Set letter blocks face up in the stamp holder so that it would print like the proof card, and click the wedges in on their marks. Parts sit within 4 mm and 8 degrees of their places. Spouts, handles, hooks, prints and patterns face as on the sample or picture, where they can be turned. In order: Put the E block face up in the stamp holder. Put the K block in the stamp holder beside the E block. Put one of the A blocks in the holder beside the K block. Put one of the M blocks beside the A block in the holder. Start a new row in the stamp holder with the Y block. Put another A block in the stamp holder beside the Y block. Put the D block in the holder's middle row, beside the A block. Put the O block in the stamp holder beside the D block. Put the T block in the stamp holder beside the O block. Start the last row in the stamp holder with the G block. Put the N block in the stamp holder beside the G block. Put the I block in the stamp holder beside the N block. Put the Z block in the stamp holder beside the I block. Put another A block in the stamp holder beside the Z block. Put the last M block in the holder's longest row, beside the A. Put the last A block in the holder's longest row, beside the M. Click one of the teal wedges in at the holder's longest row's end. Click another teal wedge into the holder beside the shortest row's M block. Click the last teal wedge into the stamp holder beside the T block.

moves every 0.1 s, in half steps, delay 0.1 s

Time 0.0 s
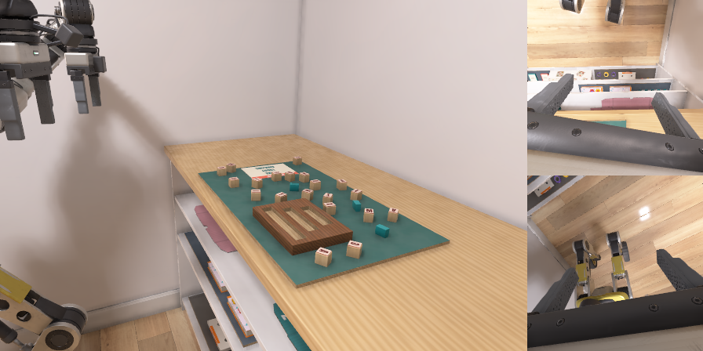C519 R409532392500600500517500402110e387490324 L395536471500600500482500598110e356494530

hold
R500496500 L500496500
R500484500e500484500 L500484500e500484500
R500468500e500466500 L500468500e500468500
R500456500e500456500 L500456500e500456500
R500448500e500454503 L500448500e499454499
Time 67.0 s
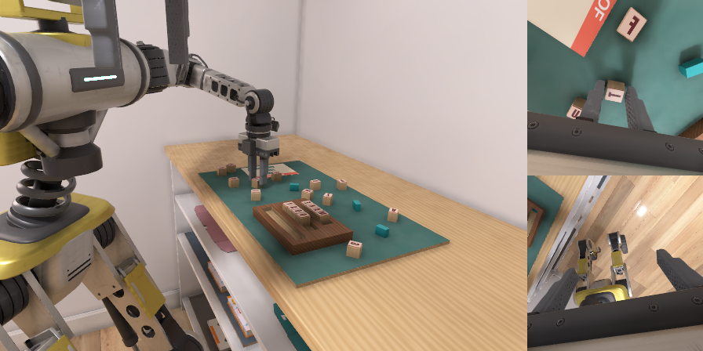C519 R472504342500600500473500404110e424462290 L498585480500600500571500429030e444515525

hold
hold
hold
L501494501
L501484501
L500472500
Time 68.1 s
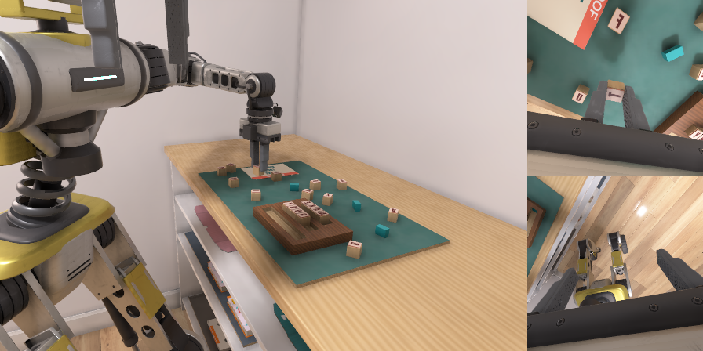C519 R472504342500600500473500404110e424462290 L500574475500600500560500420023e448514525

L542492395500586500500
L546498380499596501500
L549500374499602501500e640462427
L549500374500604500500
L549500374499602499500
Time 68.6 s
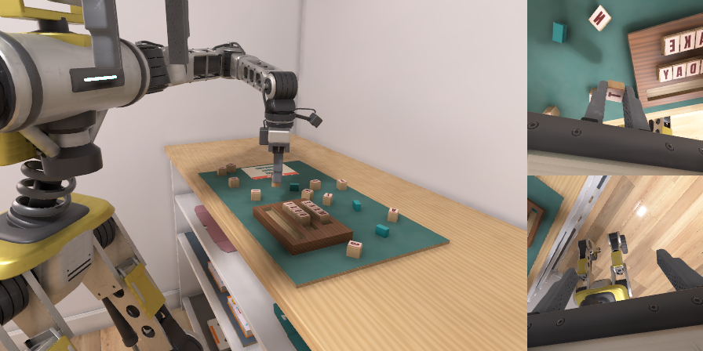C519 R472504342500600500473500404110e424462290 L513573444500600501476501403023e484505509

L548502373497602500500
L546502380497596500500
L542504395499586499500
L531508422499566499500e541496426
L520508454499538499500
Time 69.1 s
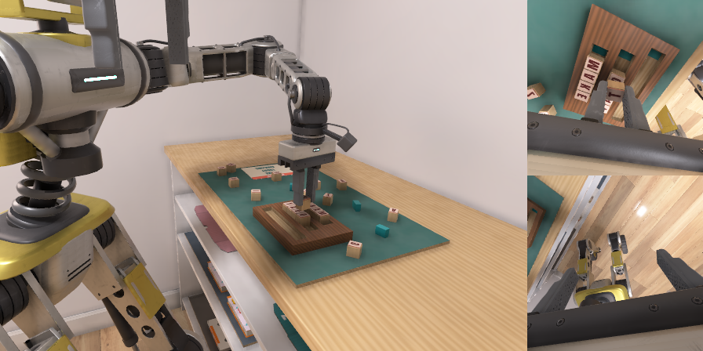C519 R472504341500600500474500404110e424462290 L524574415499600501413500451023e504504483

L512506481499516499500
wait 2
L500500500500500500500
hold
L499506501
L497518503500502500500
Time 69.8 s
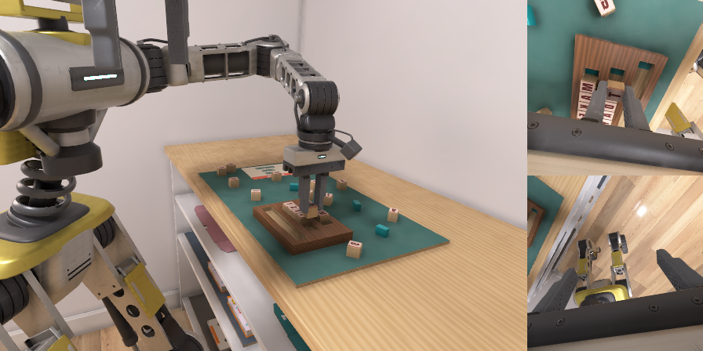C519 R472504342500600500473500404110e424462289 L525575413500600500409500458023e505504480

L497528503
L499532501
L500528503
L498520504
L498510504
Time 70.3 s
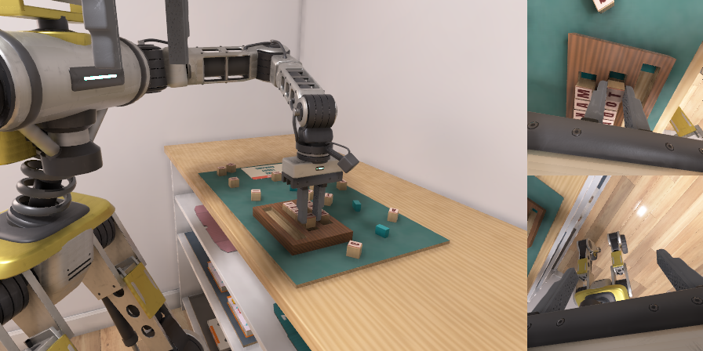C519 R472504342500600500473500404110e424462289 L525582413500600500409500459023e506507480

L499504501
hold
hold
L500500500500500500510
L500500500500500500507
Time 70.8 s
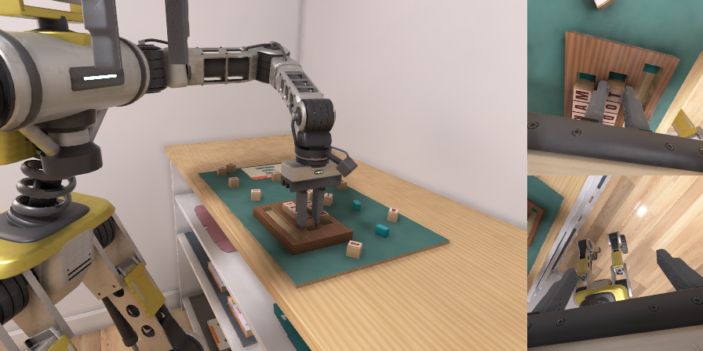C519 R472504342500600500473500404110e424462289 L525582414500600500409500459033e506507480

hold
hold
L500496500
L500488500
L501478499500502500500
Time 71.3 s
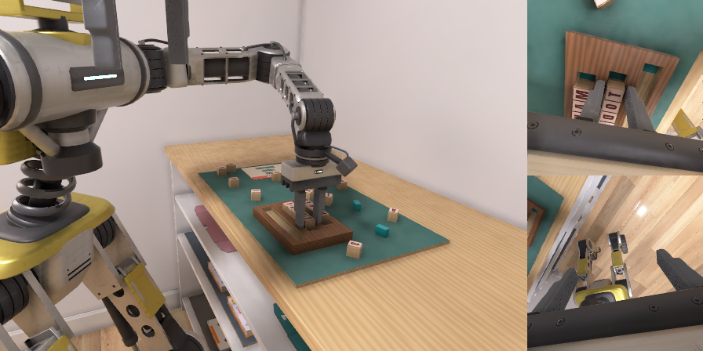C519 R472504342500600500473500404110e424462289 L524581414500600500409500459030e506507480

L503470497500504500500
L512472489500514500500
L525482474501534501500
L544492453500558500500
L557498438500578500500
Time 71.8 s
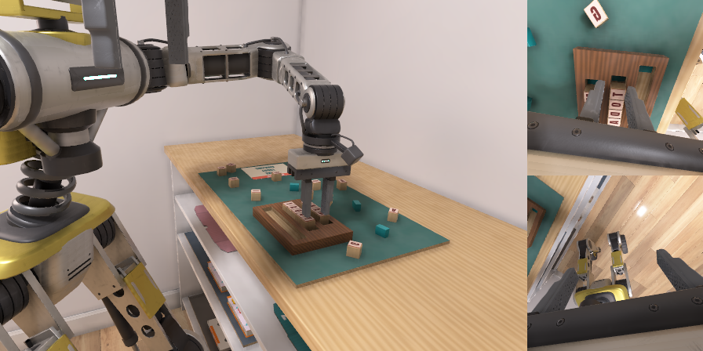C519 R472504342500600500473500404110e424462289 L530576408500600500401500483030e508505475

L562502434500584500500
L559508437500580500500
L545512452500562500500
L526512473499538499500
L512510489499516499500
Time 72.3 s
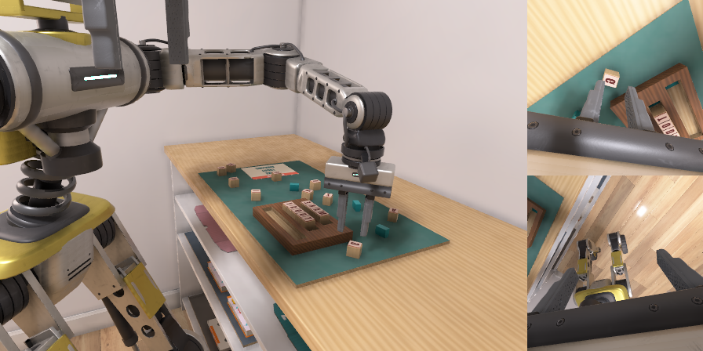C519 R472504341500600500473500404110e424462289 L543578394499600500409499542030e511509457

hold
hold
hold
L499514499
L500530497
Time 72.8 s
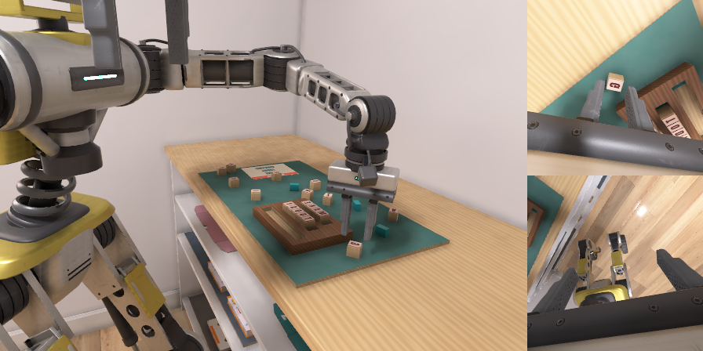C519 R472504342500600500473500404110e424462289 L543580394500600500410500544030e511510457

L499534499
L500528500
L500516500
hold
hold
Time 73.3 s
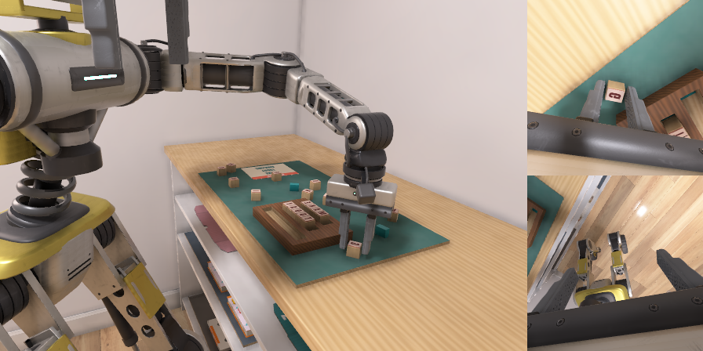C519 R472504342500600500473500404110e424462289 L543585393500600500410500544030e511513456

L500500500500500500470
hold
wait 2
L500498500
L500490500
L500480500
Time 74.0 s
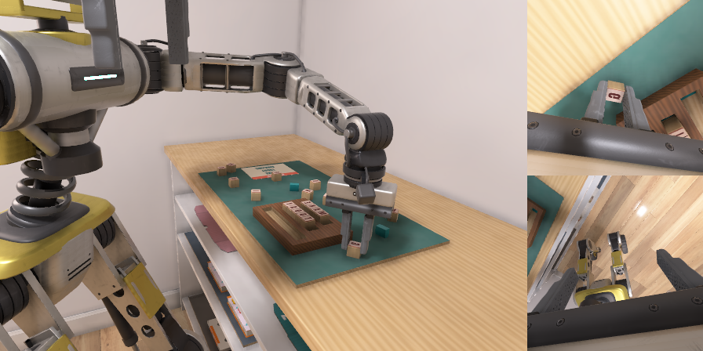C519 R472504342500600500473500404110e424462289 L543585393500600500410500544023e512513456

Re500502500 L500466500e500476503
L499456501
L490454510500494500500
L478460523500486500500
L458474545500470500500
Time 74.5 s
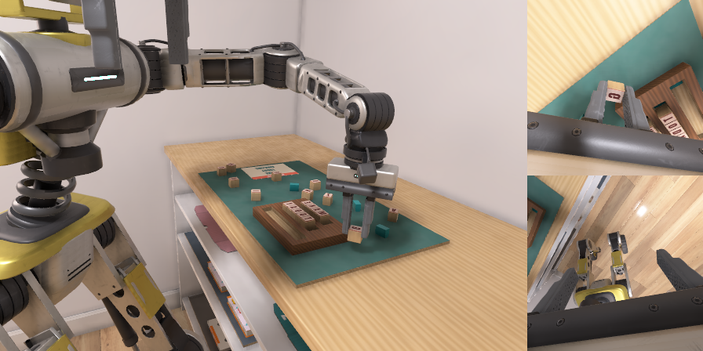C519 R472504341500600500473500404110e424462289 L542575395500600500409500541023e511506460

L436488566501456501500
L421496580501446501500
L414500586501442501500
L411500589500440500500
L414502586500442500500e450494596
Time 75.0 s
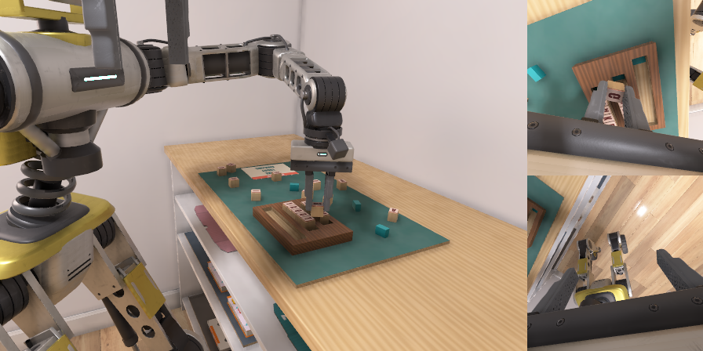C519 R472504342500600500473500404110e424462289 L523572414500600500400500498023e503504485

L422504578500448503500
L433508566500454503500
L456510544501470501500
L478508523501484501500
L491506508
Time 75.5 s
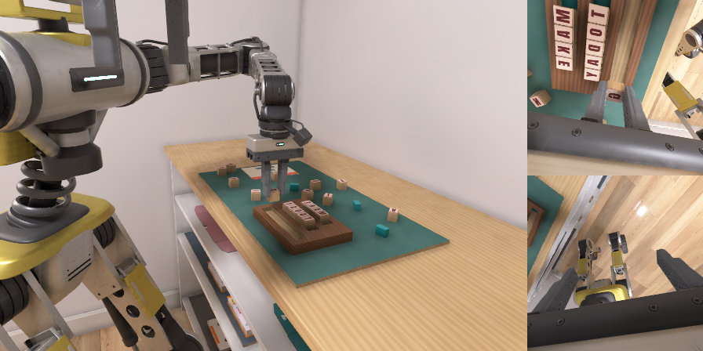C519 R472504342500600500473500404110e424462289 L506574431500600500409500459023e493505500

hold
hold
hold
L500512500
L500524500
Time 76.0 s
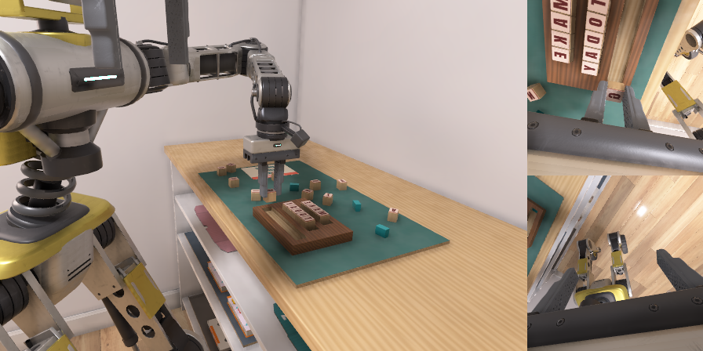C519 R472504342500600500473500404110e424462290 L505575431500600500409500459023e493505500

L500532500
L501530501
L500524503
L498518504
hold
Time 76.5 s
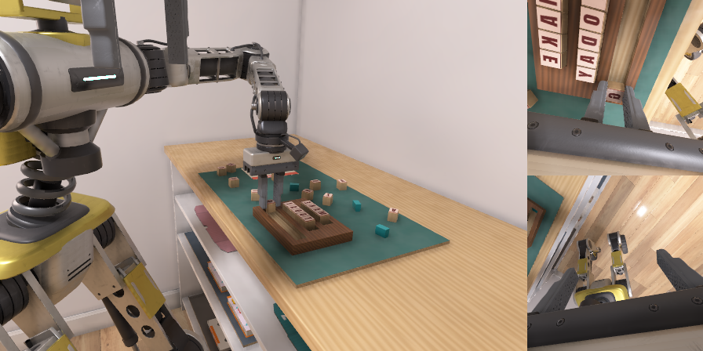C519 R472504342500600500473500404110e424462290 L505582432499600500409500458023e493508500

hold
L500500500
hold
L500500500501502499510
L500500500501502499507
L500500500500500500500
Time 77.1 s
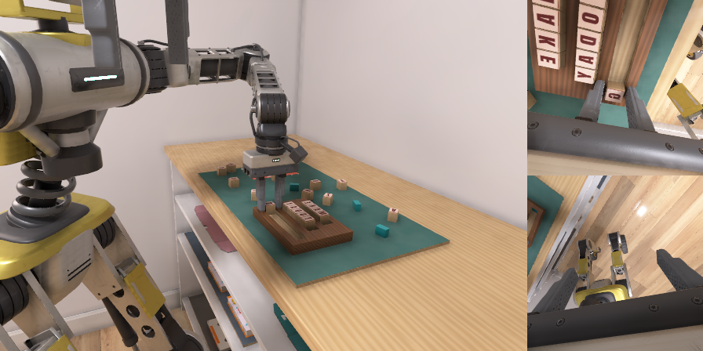C519 R472504342500600500473500404110e424462290 L505582432500600501409500459030e493508500

hold
L500498500
L500492500
L500482500
L501474501500498500500
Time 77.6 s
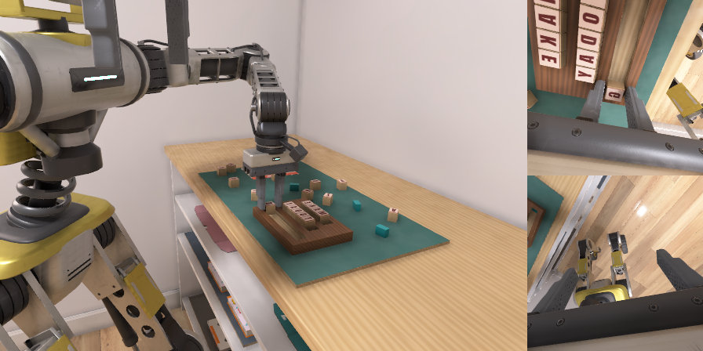C519 R472504342500600500473500404110e424462290 L505580432500600500409500459030e493508500

L503470503500492500500
L512476513500472500500
L522488523500450500500e484492518
L533496535500426500500e478496523
L538498544500410500500e477500522
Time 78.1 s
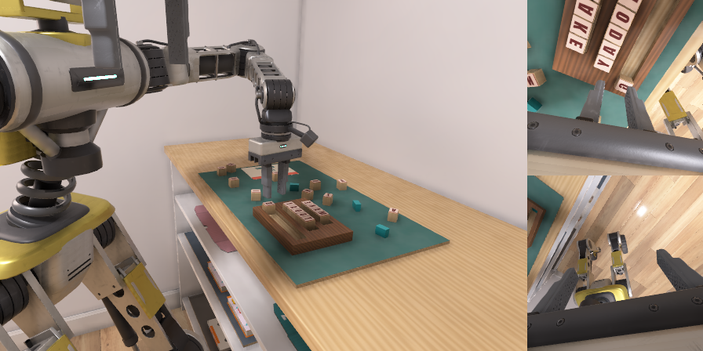C519 R472504342500600500473500404110e424462290 L510576436500600500429500430030e489506504

L542500548500402500500
L545500548500398500500
L545502548501396499500
L544500550501398499500
L544500550500398500500
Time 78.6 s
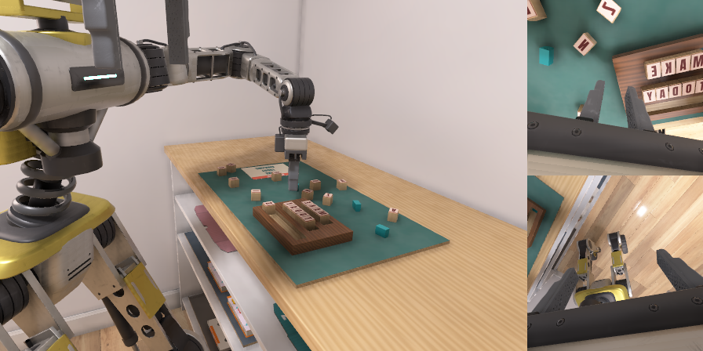C519 R472504342500600500473500404110e424462289 L522576451500600500524500403030e483507509

L542500548500400500500e487498509
L538506544500410500500e494494503
L533510535501424499500e497500503
L522512523501448499500
L511510512500474500500
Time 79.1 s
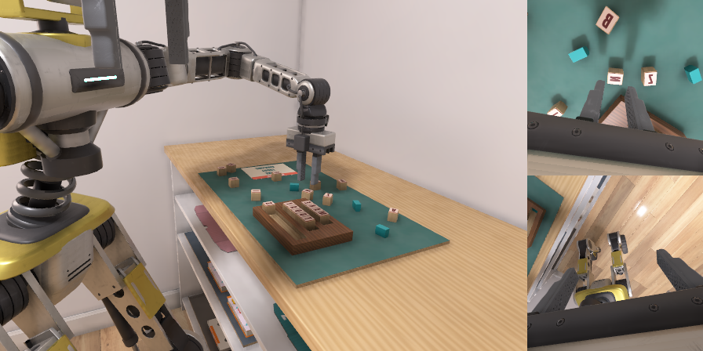C519 R472503342500600500474500404110e424462290 L530577460500600500578500438030e482508511

L504506504500490500500
hold
hold
hold
hold
L500516500
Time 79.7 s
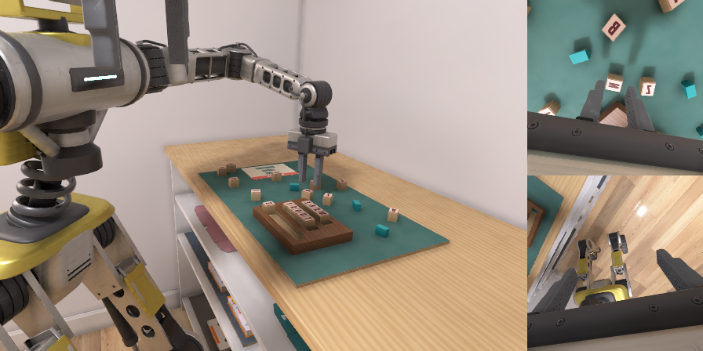C519 R472504342500600500473500404110e424462289 L531578460500600500581500441030e482508511

L497532500
L497534500
L500528500
L500516500
hold
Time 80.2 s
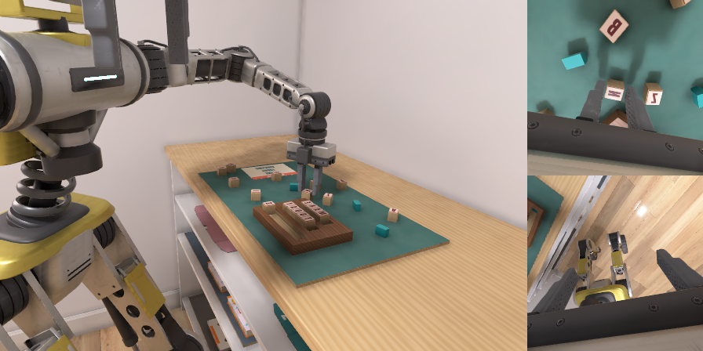C519 R472504342500600500473500404110e424462289 L531585460500600500581500441030e483510510

hold
hold
L501500501500500500470
hold
L500500500
hold
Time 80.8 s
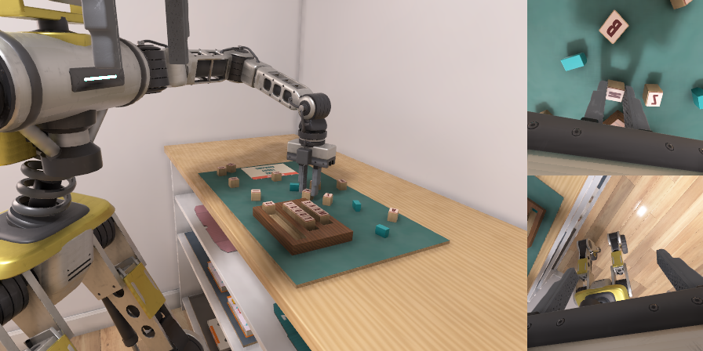C519 R472504342500600500473500404110e424462290 L531585460500600500581500441023e483510510

L500496500
L500486500
L500472500
L500460500
L497454497500506500500
L492456488500518500500
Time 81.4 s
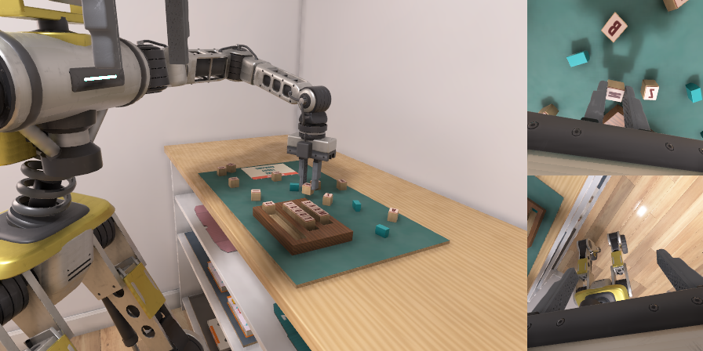C519 R472504342500600500473500404110e424462290 L531579460500600500581500441023e481508511

L484466477500540500500
L473480460500570500500
L465492448500592500500e514492489
L461498441500606500500e520490484
L458502438500610500500e526490475
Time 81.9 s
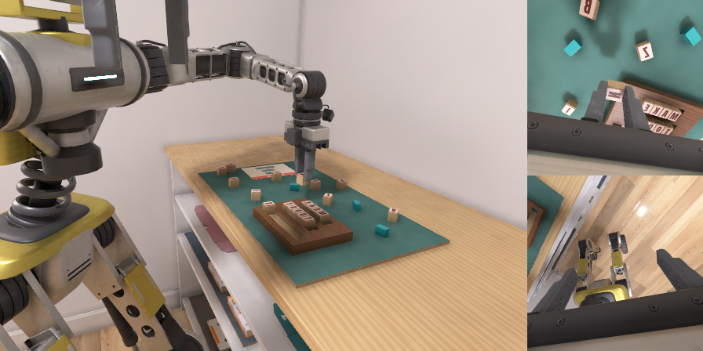C519 R472503342500600500473500404110e424461289 L523572449500600500525500403023e484506509

L457502436500612500500
L455500438499612501500
L455500438500612503500
L458502441500606500500
L464506446500594500500e532492461
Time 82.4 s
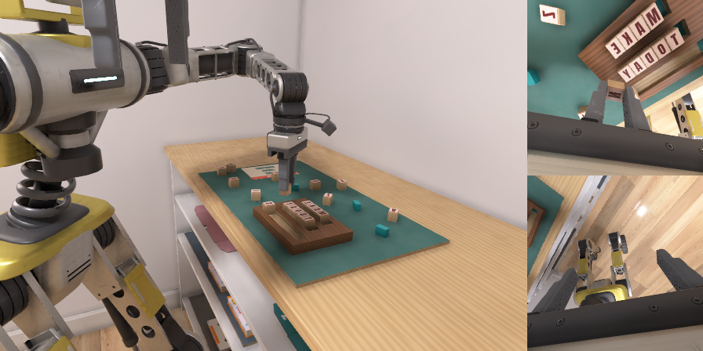C519 R472504342500600500473500404110e424462290 L511573432500600500430501429023e492505501

L474508461500570500500
L487508477499542501500
L493506490499520501500
L497502497
hold
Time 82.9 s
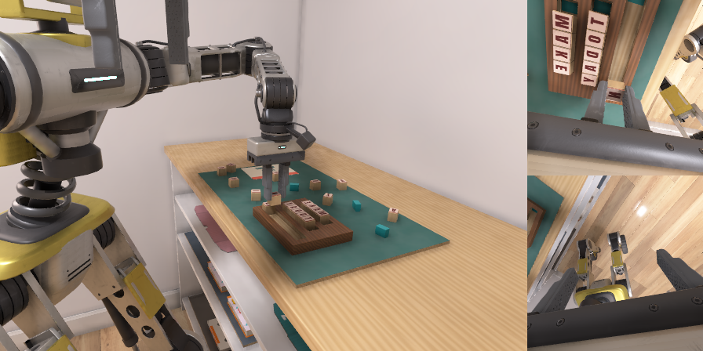C519 R472504342500600500474500404110e424462290 L508574427500600500409500459023e496504496

hold
hold
L499512501
L499526501
L499532501
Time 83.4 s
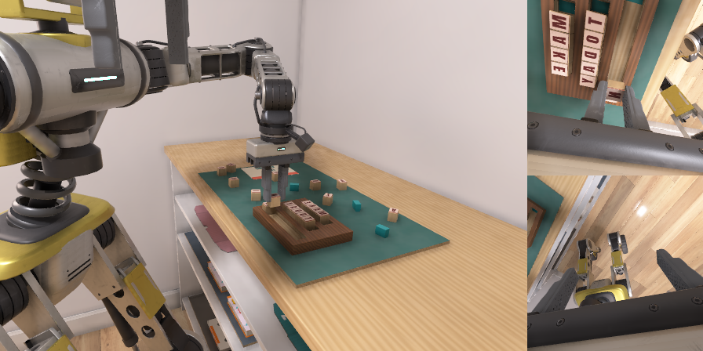C519 R472504342500600500473500404110e424462290 L507577427500600500409500459023e496506496

L501530501
L500524503
L498518504
hold
L500502500
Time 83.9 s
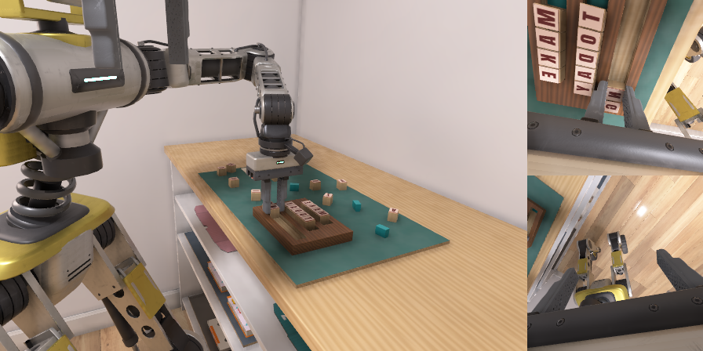C519 R472504342500600500473500404110e424462290 L507582427500600500409500459023e497508496

hold
hold
L500502500500500500510
L500502500500500500507
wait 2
L500494500
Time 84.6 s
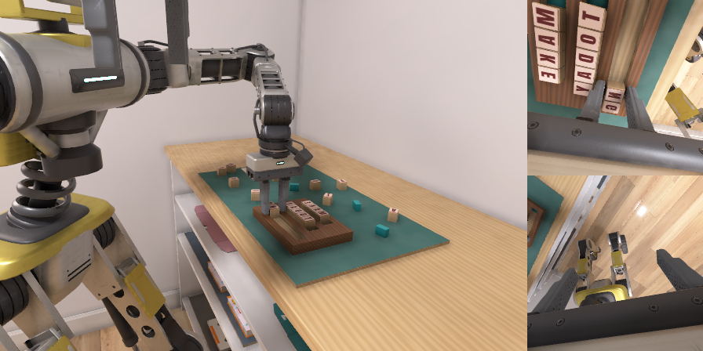C519 R472504342500600500473500404110e424462290 L507583427500600500409500459030e497508496

L500486500
L500478500
L498470504
L494472520500506500500
L487482542500514500500
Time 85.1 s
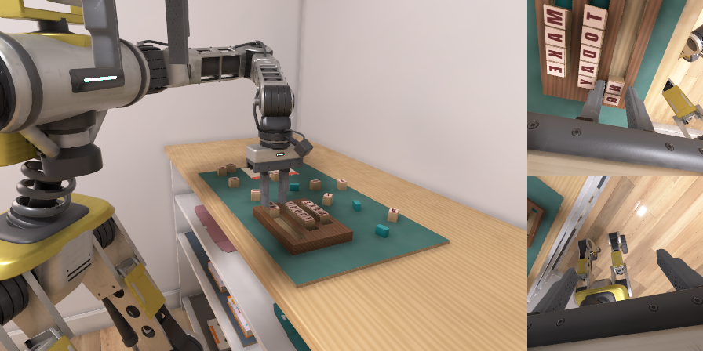C519 R472504341500600500473500404110e424462290 L507577429500600500408500460030e495506498

L479492569500524500500
L471498595500532500500
L468504604500534500500
L469508595500532500500
L476512571501526501500
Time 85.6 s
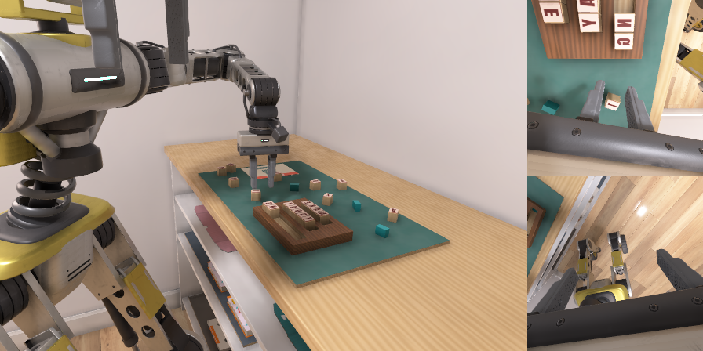C519 R472504342500600500474500404110e424462290 L499576452501600499401500486030e471510518

L487512542501516501500
L495510518
hold
hold
hold
L500516500
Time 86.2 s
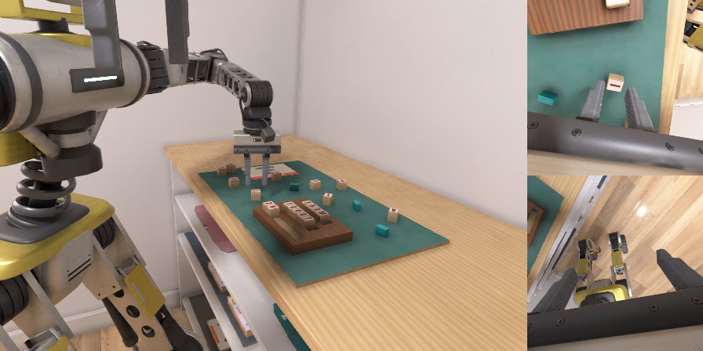C519 R472504342500600500473500404110e424462290 L497578458500600500400500493030e464512521

L500530500
L500534500500502500500
L500528500
L500516500
hold
